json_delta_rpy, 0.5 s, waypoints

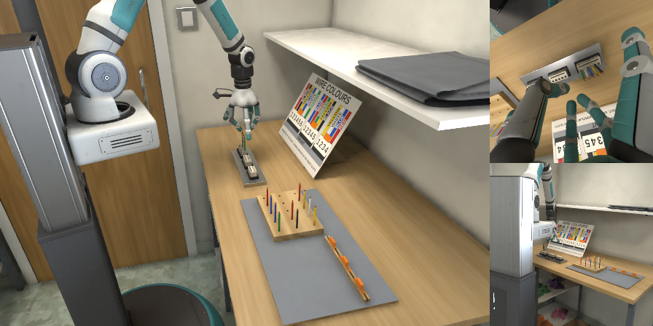R 517 129 154, 0 0 -100, 100 -2 0, 20, tips 0 -18 146, 103 -34 136, 11 14 147, -10 14 146, -101 -33 138. Base. Camera 23 -912 630, 37 80 -48, 90 -44 -4

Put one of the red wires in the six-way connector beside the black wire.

{"arm": {"position": {"x": -53.3, "y": -195.5, "z": -12.4}, "rotation": {"roll": 0.0, "pitch": 0.2, "yaw": -11.0}, "grip": 0.13, "thumb": {"thumb_x": 0.0, "thumb_y": 0.2, "thumb_z": 0.0}, "index": {"index_x": 9.7, "index_y": -3.1, "index_z": -7.3}, "middle": {"middle_x": 0.6, "middle_y": 1.2, "middle_z": 0.0}, "ring": {"ring_x": -0.8, "ring_y": 1.3, "ring_z": 0.2}, "little": {"little_x": -11.2, "little_y": -3.9, "little_z": -8.3}}, "base": {"forward": 0.1, "left": 0.0, "turn_left": 0.0}}
